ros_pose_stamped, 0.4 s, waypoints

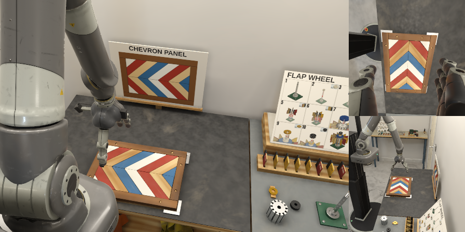R 421 114 1046, 0 1 -100, 98 22 0, 152, tips 0 -92 176, 30 91 178, 0 90 178, -30 91 178. Base. Camera -117 -325 1794, 68 26 -69, 38 -92 3
pose: {position: {x: 0.4212, y: 0.1142, z: 1.0455}, orientation: {x: -0.626, y: -0.780, z: -0.002, w: 0.001}}
gripper: {position: 0.1523}
thumb: {thumb_x: 0.0000, thumb_y: -0.0922, thumb_z: 0.1758}
index: {index_x: 0.0303, index_y: 0.0906, index_z: 0.1782}
middle: {middle_x: 0.0000, middle_y: 0.0902, middle_z: 0.1778}
ring: {ring_x: -0.0303, ring_y: 0.0905, ring_z: 0.1780}
base: {forward: 0.0000, left: 0.0000, turn_left: 0.000}

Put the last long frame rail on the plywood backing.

finished: true
